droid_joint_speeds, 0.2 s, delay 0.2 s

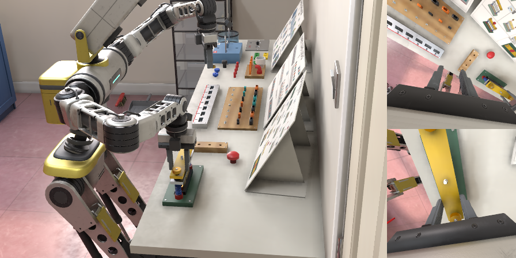R joints 97 47 -102 126 -90 82 -12, 340 -149 109, 0 0 -100, 100 2 0, 40. L joints 120 65 -94 111 -69 107 -111, 369 291 290, 0 0 -100, 35 -94 0, 39. Torso joints 384. Base. Camera 709 -1606 986, -19 87 -45, 98 19 -5

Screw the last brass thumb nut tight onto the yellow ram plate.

[0.01, 0.01, 0.01, 0.00, 0.01, 0.01, -0.02, 1.00, 0.00, 0.00, 0.00, 0.00, 0.00, 0.00, 0.00, 0.64, 0.000, 0.000, 0.000, 0.00]
